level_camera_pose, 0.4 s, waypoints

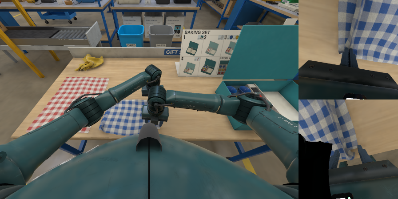R 23 507 251, -2 100 0, 100 2 -9, 56. L 18 523 397, 1 100 -1, -100 1 7, 2. Base. Head 0 52. Camera 545, 0 78 62, 100 0 0
R506627313498600500600502491056 L505631349501600499400501507002 B500500500 E500500

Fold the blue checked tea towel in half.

R506630313498600500600502491056 L505631349502600499400502507000 B499500500 E499500
